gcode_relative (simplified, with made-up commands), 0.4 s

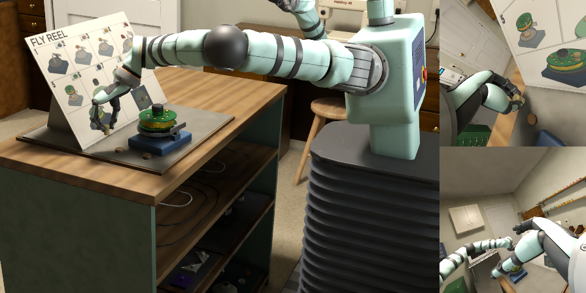R 383 -82 332, -33 93 -14, 85 36 40, 81, tips 13 -10 103, 18 89 104, 3 90 105. L 623 415 80, 0 0 -100, -59 -81 0, 9, tips 12 -28 104, 21 -50 106, 6 -51 105. Camera -154 1488 601, 37 -84 -40, -91 -42 3

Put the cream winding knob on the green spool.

T2 G91 G1 X-39.3 Y-28.3 Z31.1 A0.2 B0.2 C-28.3 S0.0
